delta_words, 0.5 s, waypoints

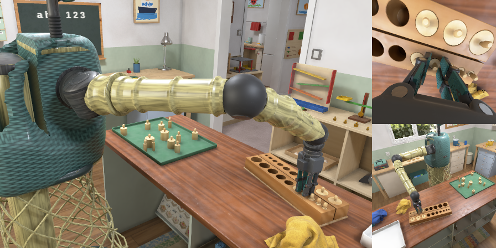R 485 645 1023, 0 100 -2, 43 -2 -90, 24. Base. Camera 727, 1 36 93, 100 -3 0

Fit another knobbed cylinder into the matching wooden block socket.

R left 8 up 53 away 7 B500500500
